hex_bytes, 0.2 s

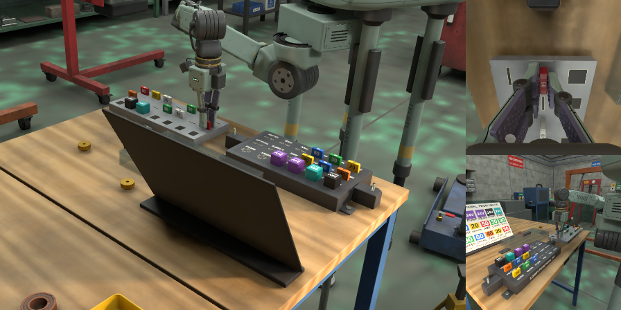R -37 582 1288, 0 100 0, -63 0 -78, 8. Base. Camera 1487, 3 47 88, 100 -5 0

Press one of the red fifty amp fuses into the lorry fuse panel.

800800800800800800FFF800800800
